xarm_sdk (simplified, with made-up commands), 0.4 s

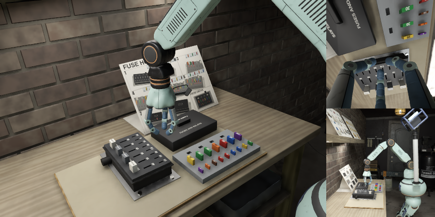R 472 219 123, -2 3 -100, -77 63 3, 26, tips 0 -20 146, 19 11 147, -18 10 146. Base. Camera -175 546 555, 80 -41 -44, -48 -87 -6
arm.set_servo_cartesian([471.6, 219.5, 122.5, 178.1, 0.4, -129.4])
arm.set_gripper_position(155)
arm.move_thumb(0.0, -20.4, 146.0)
arm.move_index(18.7, 10.7, 146.6)
arm.move_middle(-18.2, 10.3, 146.3)
base.move(0.0, 0.0, 0.0)

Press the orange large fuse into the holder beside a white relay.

arm.set_servo_cartesian([418.9, 131.2, 116.1, 179.3, -0.3, -158.8])
arm.set_gripper_position(156)
arm.move_thumb(0.0, -20.5, 146.0)
arm.move_index(18.5, 10.4, 146.4)
arm.move_middle(-18.9, 10.8, 146.2)
base.move(0.0, -0.1, 0.0)
